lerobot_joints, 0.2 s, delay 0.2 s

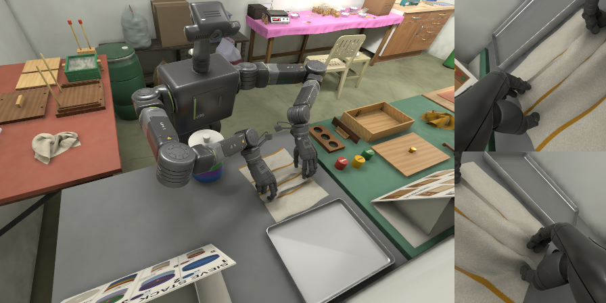R joints 102 11 -106 115 45 -86 109, 454 41 16, 11 1 -99, 99 4 11, 33, tips 16 36 123, 21 84 126, 4 84 125, -10 41 65, -21 40 58. L joints 100 70 -101 131 51 -60 61, 449 233 30, 2 0 -100, -98 21 -2, 47, tips 15 -39 124, 21 -101 126, 4 -102 125, -13 -103 121, -28 -100 105. Torso joints 192. Base. Camera 763 -391 736, -55 42 -72, 56 82 5
{"right_j1.pos": 102.4, "right_j2.pos": 11.4, "right_j3.pos": -106.0, "right_j4.pos": 115.0, "right_j5.pos": 44.6, "right_j6.pos": -86.2, "right_j7.pos": 108.9, "right_grip.pos": 34, "right_thumb_x.pos": 15.6, "right_thumb_y.pos": 35.9, "right_thumb_z.pos": 123.4, "right_index_x.pos": 21.0, "right_index_y.pos": 83.7, "right_index_z.pos": 125.6, "right_middle_x.pos": 4.2, "right_middle_y.pos": 84.0, "right_middle_z.pos": 125.1, "right_ring_x.pos": -9.7, "right_ring_y.pos": 40.5, "right_ring_z.pos": 65.2, "right_little_x.pos": -21.4, "right_little_y.pos": 39.6, "right_little_z.pos": 58.3, "left_j1.pos": 100.3, "left_j2.pos": 69.6, "left_j3.pos": -100.8, "left_j4.pos": 131.1, "left_j5.pos": 51.3, "left_j6.pos": -60.3, "left_j7.pos": 60.7, "left_grip.pos": 49, "left_thumb_x.pos": 15.4, "left_thumb_y.pos": -39.3, "left_thumb_z.pos": 124.0, "left_index_x.pos": 21.3, "left_index_y.pos": -101.4, "left_index_z.pos": 125.7, "left_middle_x.pos": 4.3, "left_middle_y.pos": -102.1, "left_middle_z.pos": 125.2, "left_ring_x.pos": -12.7, "left_ring_y.pos": -102.6, "left_ring_z.pos": 121.4, "left_little_x.pos": -27.6, "left_little_y.pos": -99.8, "left_little_z.pos": 104.7, "t1.pos": 191.9, "forward.pos": 0.0, "left.pos": 0.0, "turn_left.pos": 0.0}

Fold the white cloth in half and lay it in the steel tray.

{"right_j1.pos": 102.0, "right_j2.pos": 12.0, "right_j3.pos": -104.9, "right_j4.pos": 113.3, "right_j5.pos": 47.6, "right_j6.pos": -84.4, "right_j7.pos": 106.4, "right_grip.pos": 38, "right_thumb_x.pos": 15.1, "right_thumb_y.pos": 32.5, "right_thumb_z.pos": 124.3, "right_index_x.pos": 21.0, "right_index_y.pos": 83.9, "right_index_z.pos": 125.6, "right_middle_x.pos": 4.4, "right_middle_y.pos": 83.9, "right_middle_z.pos": 125.1, "right_ring_x.pos": -9.7, "right_ring_y.pos": 40.6, "right_ring_z.pos": 65.3, "right_little_x.pos": -21.2, "right_little_y.pos": 39.6, "right_little_z.pos": 58.3, "left_j1.pos": 98.5, "left_j2.pos": 68.9, "left_j3.pos": -101.3, "left_j4.pos": 130.1, "left_j5.pos": 49.2, "left_j6.pos": -59.2, "left_j7.pos": 61.5, "left_grip.pos": 50, "left_thumb_x.pos": 15.3, "left_thumb_y.pos": -39.3, "left_thumb_z.pos": 123.7, "left_index_x.pos": 21.4, "left_index_y.pos": -102.8, "left_index_z.pos": 125.6, "left_middle_x.pos": 4.4, "left_middle_y.pos": -102.0, "left_middle_z.pos": 125.4, "left_ring_x.pos": -13.0, "left_ring_y.pos": -102.5, "left_ring_z.pos": 121.4, "left_little_x.pos": -28.0, "left_little_y.pos": -101.6, "left_little_z.pos": 103.6, "t1.pos": 191.8, "forward.pos": 0.0, "left.pos": 0.0, "turn_left.pos": 0.0}
